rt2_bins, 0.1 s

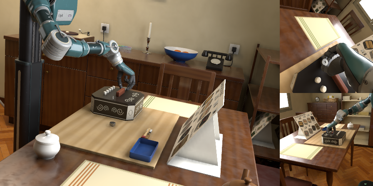R 463 81 874, 1 -1 -100, 80 60 0, 17, tips 15 29 124, 24 62 125, 6 60 125, -10 41 58, -22 41 53. Base. Camera 1134 -1366 1321, -36 89 -28, 90 41 13

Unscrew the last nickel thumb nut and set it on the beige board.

0 128 128 128 128 128 158 250 128 129 128 127 127 128 128 128 128 128 128 128 128 128 128 128 128 128
